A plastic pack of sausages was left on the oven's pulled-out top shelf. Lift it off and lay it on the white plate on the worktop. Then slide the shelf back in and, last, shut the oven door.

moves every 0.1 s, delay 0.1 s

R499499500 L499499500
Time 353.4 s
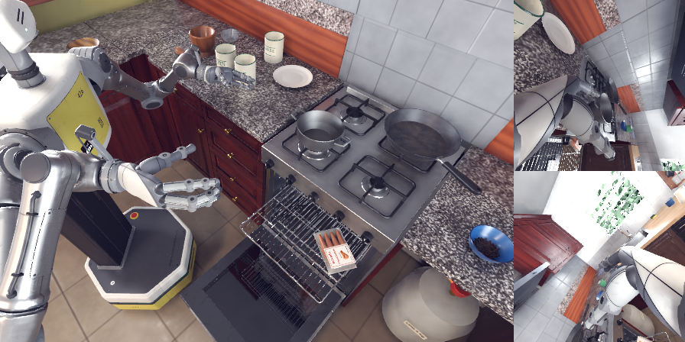C551 R473605334587504549550495413104t509490633i525612635m507613635r489613631e391645261 L483655478566493425428463441104t509510633i525388635m506387635r489387631e372707527

Rt501505501i500504499m500501500
Rt504527505i501516493m500510499r500504499
Rt511565500i503531482m499525495r498513496
Rt517594480i504537473m499538487r495532484
Rt517587466i503527478m498540478r494533482
Ri501513488m499523485r494529479
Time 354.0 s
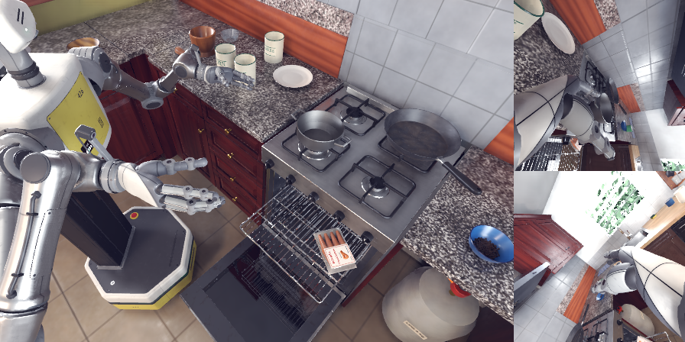C551 R473605334587504549550495413064t521565630i528645616m506645628r485635623e391645261 L483655478566493425428463441104t509510633i525388635m506387635r489387631e372707527

Ri500505494m499511490
Rt502509490i500503496m500506494r499505494
Ri500503496r500502497
Ri500502498 Lt500502500i500498499m500499500
Lt499509497i500488495m500493497r500497499
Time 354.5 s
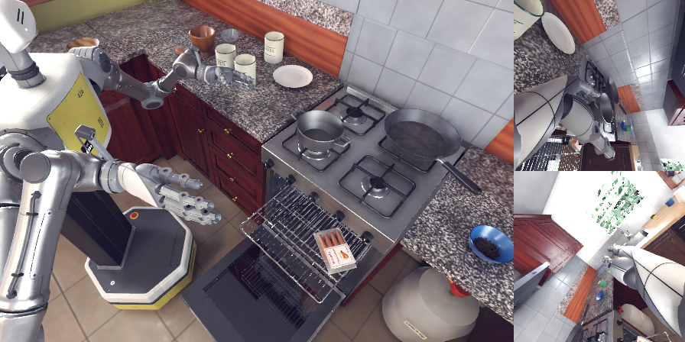C551 R473605334587504549550495413040t530604601i529655605m505665611r481656606e391645261 L483655478566493425428463441104t509510633i525388635m506387635r489387631e372707527

Lt498519490i500479487m500484490r500492495
Ri500500499 Lt497524485i500475480m500476483r500482488
Lt498520486i500481482m500477482r500475481
Ri500500499 Lt499512490i500488488m500487488r500482485
Li500495495m500493492
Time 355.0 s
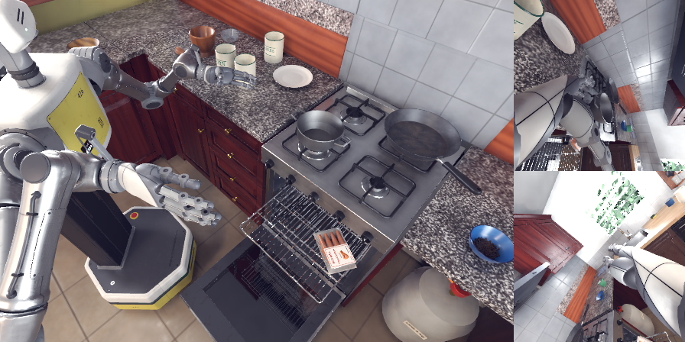C551 R473605334587504549550495413040t530604601i529655604m505666610r481657605e391645261 L483655478566493425428463441104t506536618i525360615m507362617r489365617e372707527

Ri500500501 Lr500494494
hold
R498499502
R499500505502497501500
R500502512504494502500e503500501
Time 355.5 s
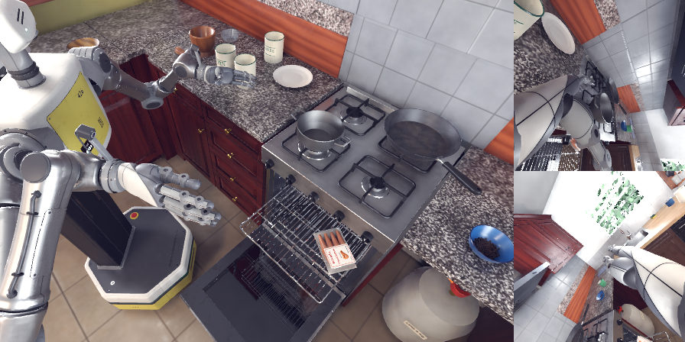C551 R473605334587504550550495413040t530604601i529655605m505666610r481657605e392645261 L483655478566493425428463441104t506539615i525357612m507357612r488357608e372707527

R501504519507490503500e503499501
R500504527510485504500e502498501
R498505534514481506500e503500501
R495503540518477508500e505500503
R491500545524474510500e506501503
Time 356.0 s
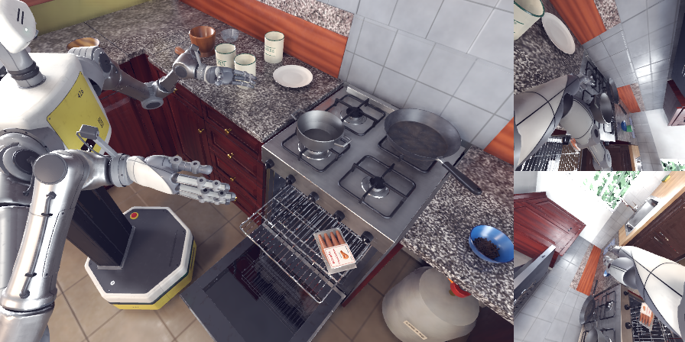C551 R473607348572499569569514429040t530604601i529655605m505666610r481657605e393645261 L483655478566493425429463441104t506539615i525357612m507357612r488357608e372707527

R487494547529472513500e506500501
R482487546534471515500e506498502
R480477542539470518500e506498501
R480466534544470521500e508498503
R483455522550470524500e507499503
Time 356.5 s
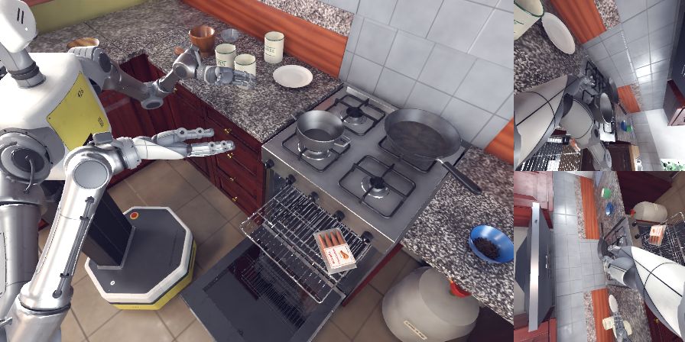C551 R464599372536466587579560491040t530604601i529655605m505666610r481657605e398644263 L483655478566493425429463441104t506539615i525357612m507357612r488357608e372707527

R490446509555472527500e509501504
R502440493559474531500e512503506
R516440479562475534500e515504508
R532449467564477537500e519508512
R548465459564480539500e524516516
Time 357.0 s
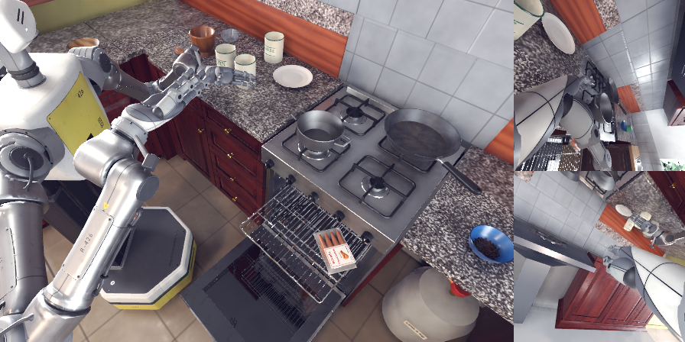C551 R465569368541417537526550583040t530604601i529655605m505666610r481657605e402642265 L483655478566493425429463441104t506539615i525357612m507357612r488357608e372707527

R562485457563482542500e526520518
R573508460561484544500e526519519
R577532468557487545500e525519520
R577553480554491546500e526518522
R572572492549494547500
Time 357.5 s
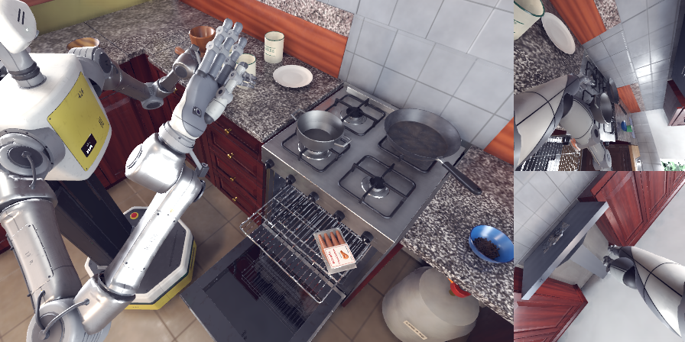C551 R503573347592464484497453588040t530604601i529655605m505666610r481657605e414649273 L483655478566493425429462441104t506539615i525357612m507357612r488357608e372707527

R564585504544497547500
R552593514539499546500e523514525
R538596521533501545500e521510524
R524594525527503543500e518508522
R511589527521504540500e517506521
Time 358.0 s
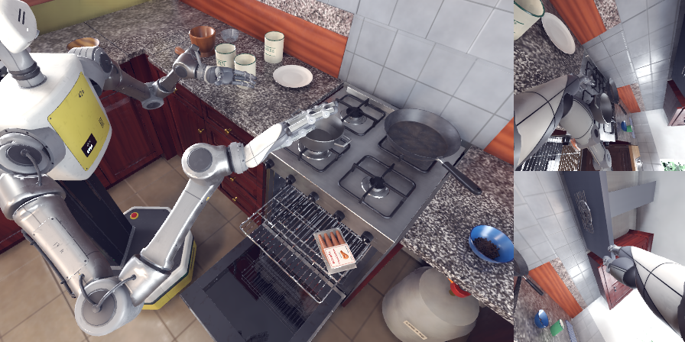C551 R531622352585552491551424540040t530604601i529655605m505666610r481657605e425656285 L483655478566493425429462441104t506539615i525357612m507357612r488357608e372707527

R501580528516505536500e515505519
R494570526512505532500e513505517
R490557522509504527500e511503515
R489545518506504522500e509502512
R489533513504503516500e507502510
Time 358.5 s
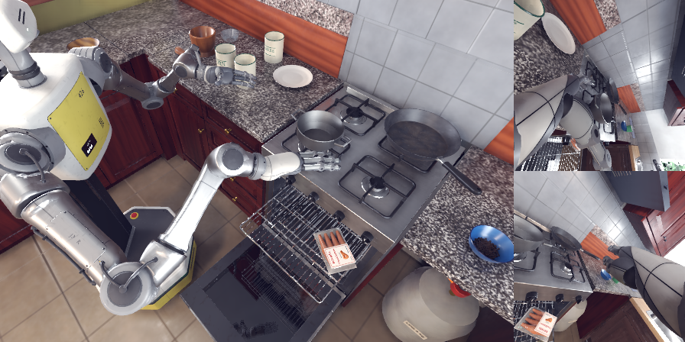C551 R529660366543590503588457520040t530604601i529655605m505666610r481657605e432660294 L483655478566493425429462441104t506539615i525357612m507357612r488357608e372707527

R491522509503502511500e505501507
R495510504501501506500e503500504
R497503501
hold
hold
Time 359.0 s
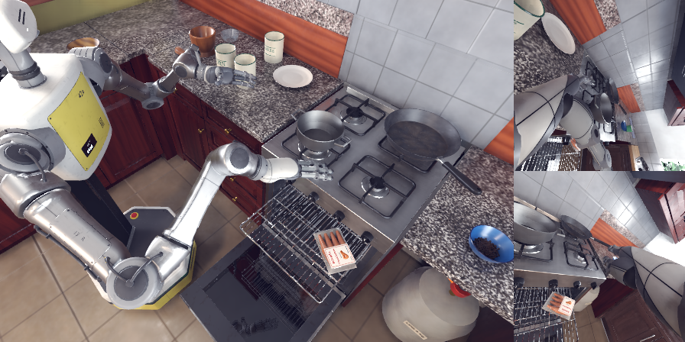C551 R525669369531595505594469516040t530604601i529655605m505666610r481657605e434660297 L483655478566493425429462441104t506539615i525357612m507357612r488357608e372707527

hold
hold
hold
R499498499
R498497499
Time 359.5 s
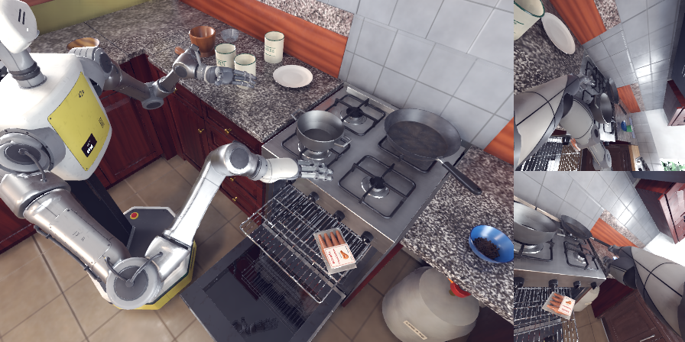C551 R525669369531595505594469516040t530604601i529655605m505666610r481657605e434660297 L483655478566493425428463441104t506539615i525357612m507357612r488357608e372707527

hold
hold
hold
L494493498500504501500t500498501i500504503m500503503r500503503
L488486495500508502500t501494504i500507507m500506507r500506506
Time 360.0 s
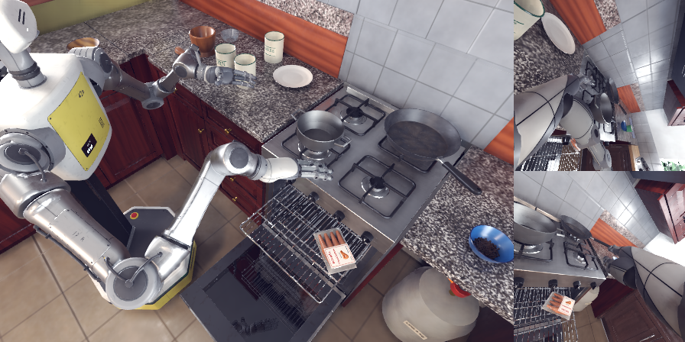C551 R525668369531595505594469516040t530604601i529655605m505666610r481657605e434660297 L483655478565493425428462441104t506539615i525358612m507357612r488357608e372707527

L481477492501513503500t501492507i500510509m500509509r500510509
L475470489502516503500t501491509i500511510m500511510r500511510
L471463487503517503500t500496505i500505504m500506504r500505505
L468458484505517503500t500496504i500504504m500505504r500505504
L467455482506516502500t500499501i500501501m500501500
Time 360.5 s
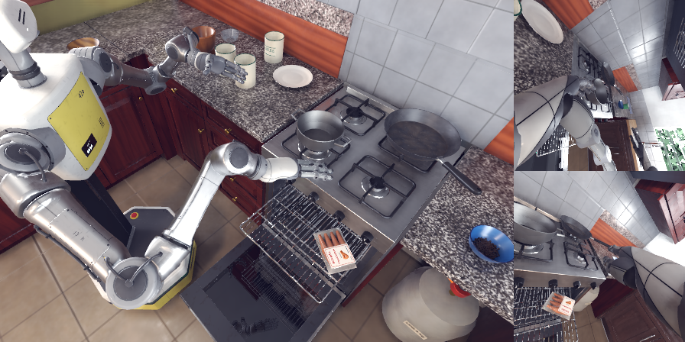C551 R525668369531595505594469516040t530604601i529655605m505666610r481657605e434660297 L471641473546499411419459459104t506529624i525370623m507369623r489368619e375695539

L467454481507513501500t499493503i500505502m500502500
L468452481509510500500t500499500i500501501m500501501
L468452480510507500500t499499500i500503501m500501501e532441519
L469451480511503499500t499495502i500504502m500503502e531430517
L470450478513500499500t500501499i500499499m500500501e530416516
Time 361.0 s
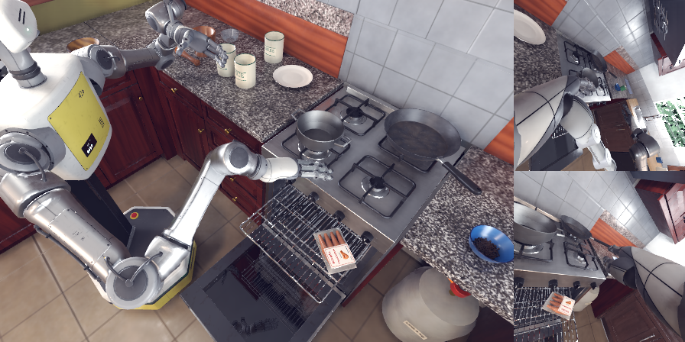C551 R525668369531595505594469516040t530604601i529655605m505666610r481657605e434660297 L454619463530513405413462467104t507526626i525373625m507371625r489371621e388670552

L471448477515497498500t500502499i500497499
Re501499501 L472450477515494498500e506386508
L478458482513493498500e493399502
L483467486511493499500e492420495
L487473489509493499500e501439488
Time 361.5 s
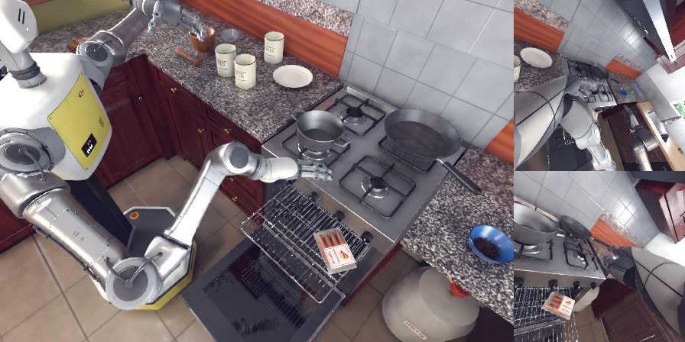C551 R525668369531595505594469516040t530604601i529655605m505666610r481657605e434659297 L442597453539535415416474452104t507527625i525371625m507371625r489371621e394619558

R500500500 L489473489509493499500
L490472487509492499500
L490474486509492499500
L491478488508492499500e524462470
L493485492506495500500e512473480
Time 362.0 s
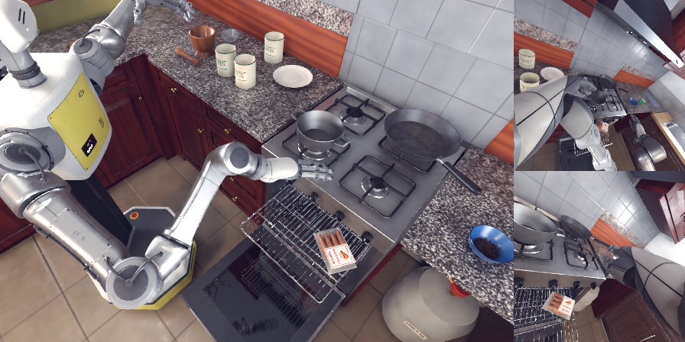C551 R525669369530595505594469516040t530604601i529655605m505666610r481657605e434660297 L438585448550547427424483437104t507527625i525371625m507371625r489371621e403591546

L495492496503498500500e504487491
hold
hold
hold
hold
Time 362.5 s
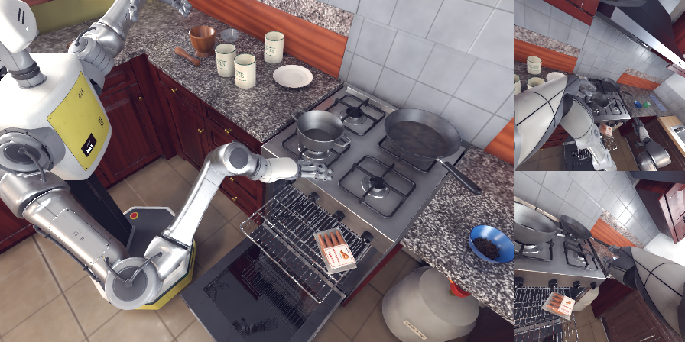C551 R525669369531595505594469516040t530604601i529655605m505666610r481657605e434660297 L437582447553550431427486434104t507527625i525371625m507371625r489371621e406584541

hold
L497499498
hold
L498499499
hold
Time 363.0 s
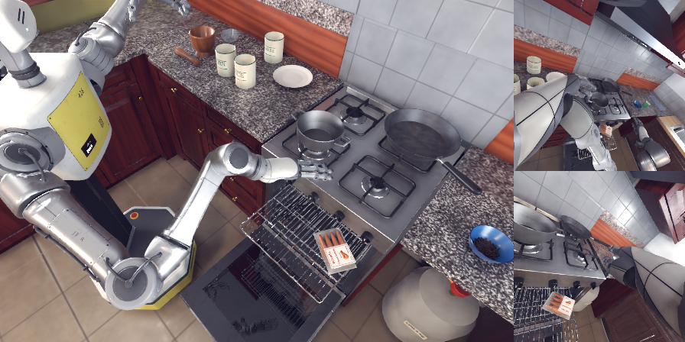C551 R525669369531595505594469516040t530604601i529655605m505666610r481657605e434660297 L437582447553550431426486434104t507527625i525371625m507371625r489371621e406583541

hold
Le493498503
Le479493508
Le469489510
Le467488510
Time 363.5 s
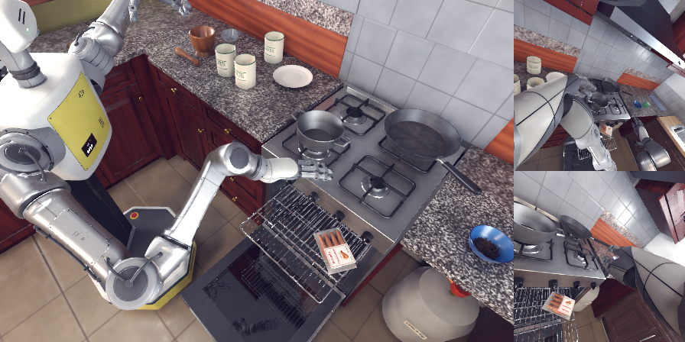C551 R525669369531595505594469516040t530604601i529655605m505666610r481657605e434660297 L437582446553550431426486434104t507527625i525371625m507371625r489371621e402582542

Le469489508
Le472490506
Le475491504
Le477492503
Le479492502
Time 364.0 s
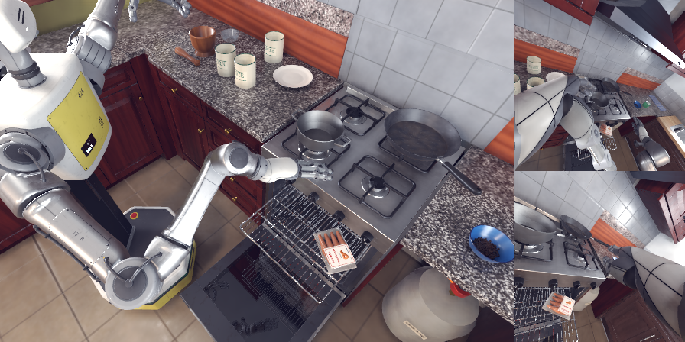C551 R525669369531595505594469516040t530604601i529655605m505666610r481657605e434660297 L437582447553550431426486434104t507527625i525371625m507371625r489371621e387576545

Le481493501
hold
hold
hold
hold
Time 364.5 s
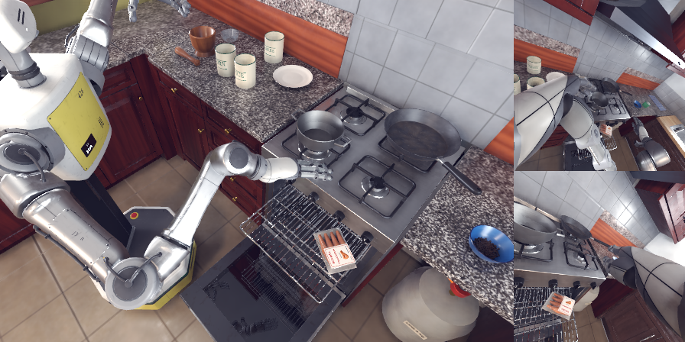C551 R525668369531595505594469516040t530604601i529655605m505666610r481657605e434660297 L437582447553550431426486434104t507527625i525371625m507371625r489371621e380573546

hold
hold
R499501500 L498501499
R499504500e500506501 L499504500e499504500
R499508499e500510501 L499508500e499508500
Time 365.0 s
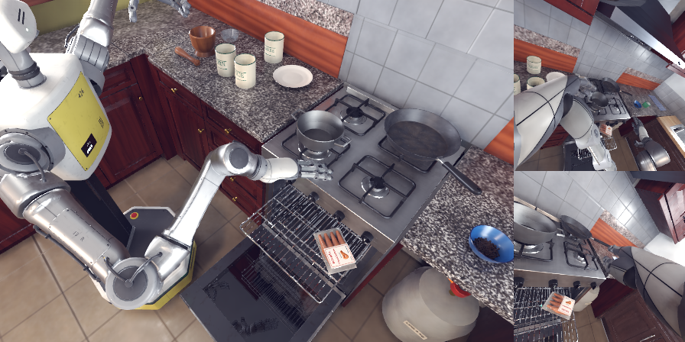C551 R525669369531595505594469516040t530604601i529655605m505666610r481657605e434660297 L437582447553550431426486434104t507527625i525371625m507371625r489371621e380573546

R499511499e500513501 L498511500e500512500
R499513500e501515501 L499514499e501515499
R499517500e501519501 L499517499e501519499
R499520499e501522501 L499520500e501522500
R499523499e500523501 L498523500e501523500
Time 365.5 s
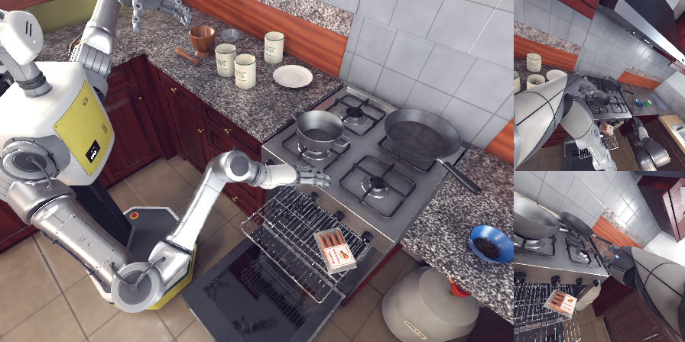C551 R525677369531595505594469516040t530604601i529655605m505666610r481657605e434667297 L437590447553550431426486434104t507527625i525371625m507371625r489371621e379579546

R499526500e499525501 L498526500e502524501
R499526500e499525501 L498526499e502523501
R499522500e500523501 L499523499e501522500
R499521500e500523501 L499522499e501522500
R498521499e500523501 L499521500e501522500
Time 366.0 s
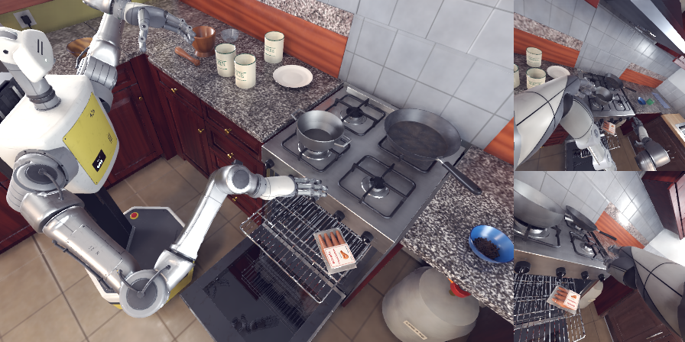C551 R525689369531595505594469516040t530604601i529655605m505666610r481657605e434679297 L437603447553550431426486434104t507527625i525371625m507371625r489371621e379591546

R499520499e500521501 L498520500e501521500
R499518500e501520500 L498518500e501520500
R499519500e501520501 L498519499e501521500
R499521500e500523501 L499521499e501522500
R499521499e500523501 L499521499e501522500
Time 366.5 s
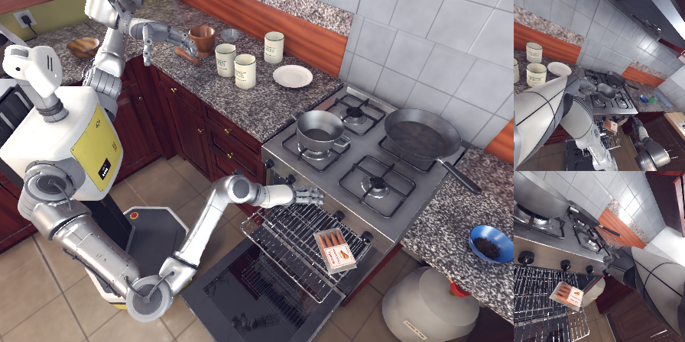C551 R525700369531595505594469516040t530604601i529655605m505666610r481657605e434690297 L437614447553550431426486434104t507527625i525371625m507371625r489371621e379602546

R499520500e501521501 L499520500e501522500
R499521500e500522500 L499521500e502522500
R499521500e500522501 L499522500e502522500
R499520499e500522501 L499521499e501521500
R499520499e500521500 L498520499e501521500
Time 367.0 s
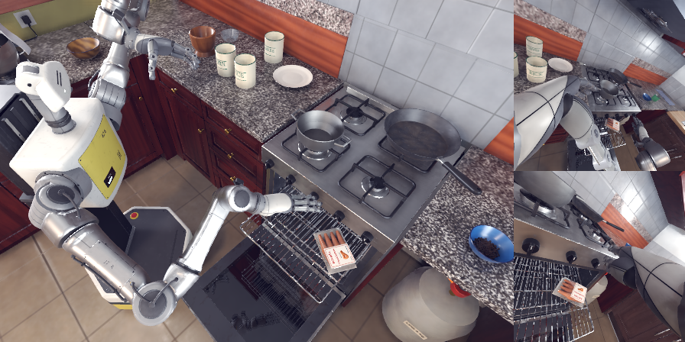C551 R525712369531595505594469516040t530604601i529655605m505666610r481657605e433701297 L437625447553550431426486434104t507527625i525371625m507371625r489371621e379613546

R499520500e500521500 L498520499e501521500
R499520500e501521501 L499520500e501522500
R499520500e501522501 L499520500e501522500
R499520500e501522501 L499520500e501522500
R499521500e500523501 L498522499e501522500
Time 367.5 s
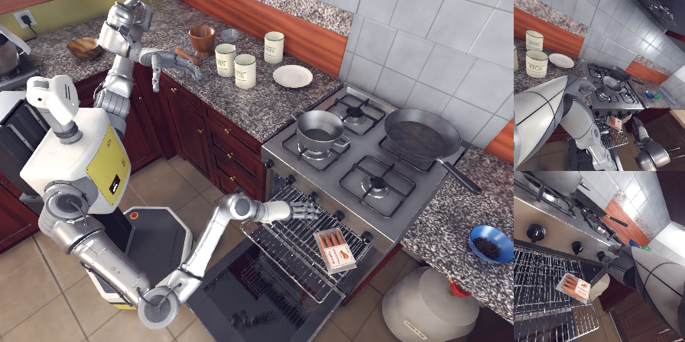C551 R525723369531595505594469516040t530604601i529655605m505666610r481657605e433712297 L437636447553550431426486434104t507527625i525371625m507371625r489371621e379624546

R499521500e500522501 L498521499e501522500
R499520499e500522500 L499520500e501522500
R499520499e500522500 L499521500e501522500
R499521500e500522501 L499521500e501522500
R499520500e501522501 L499520499e501521500
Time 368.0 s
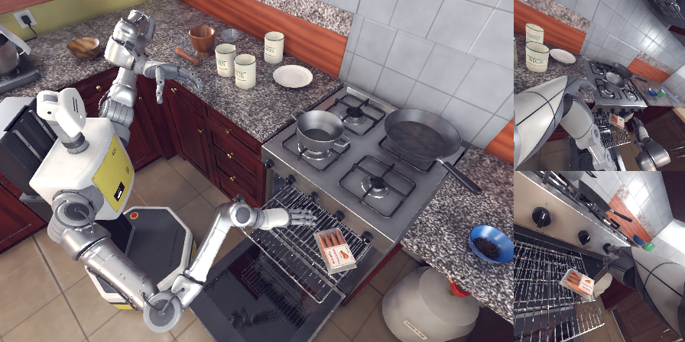C551 R525734369531595505594469516040t530604601i529655605m505666610r481657605e433723297 L437647447553550431426486434104t507527625i525371625m507371625r489371621e379635546

R499520500e501522501 L499520499e501522500
R499522500e500523501 L499523500e501523500
R499521500e500522500 L499522500e501522500
R499520500e500521500 L499520500e501521500
R499519499e500521500 L498519499e501521500
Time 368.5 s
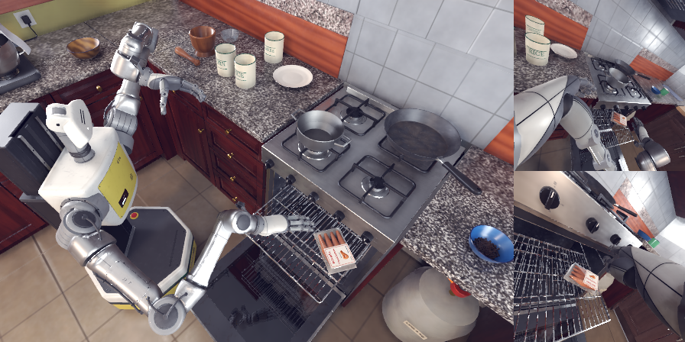C551 R525745369531595505594469516040t530604601i529655605m505666610r481657605e434734297 L437658447553550431426486434104t507527625i525371625m507371625r489371621e379647546

R499521499e500522501 L498520499e501522500
R500521500e500523501 L499521500e501522500
R500521500e500522501 L499521500e501522500
R499520500e500521501 L499520500e501521500
R499519499e500521500 L499520499e501521500
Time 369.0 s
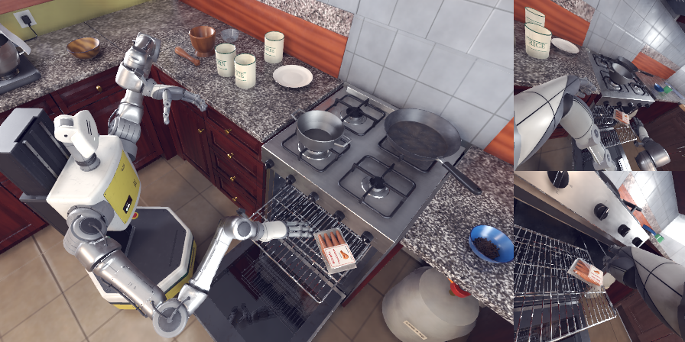C551 R525756369531595505594469516040t530604601i529655605m505666610r481657605e434745297 L437669447553550431426486434104t507527625i525371625m507371625r489371621e379658546

R499520500e500522501 L499520499e501522500
R499519500e501521501 L499520500e501522499
R499517500e501520501 L499517500e501521499
R499513500e502517500 L499514500e501519499
R499510500e501513500 L499510499e501514499
